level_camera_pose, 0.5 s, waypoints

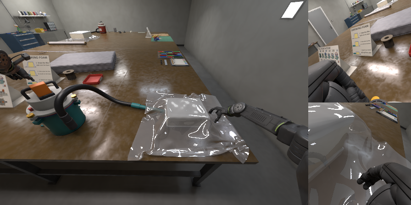R 418 552 493, -27 96 0, 0 0 100, 72, tips 13 -3 104, 20 81 105, 5 81 105, -9 34 56, -18 33 50. L -628 252 477, 1 95 31, 82 17 -54, 0, tips 17 -37 68, 15 -37 104, 5 -36 62, -8 -34 55, -19 -32 50. Base. Head 0 40. Camera 573, 0 65 76, 100 0 0
R605638373473596500500500600072t500500500i500500500m500500500r500500500l500500500 L343563369501595531582517446000t500500500i500500500m500500500r500500500l500500500 B500500500 E500500

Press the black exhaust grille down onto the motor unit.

R604638373472596500500500600072r500500498l500500499 L343571369501595531582517446000t500499500i500498501r500500501
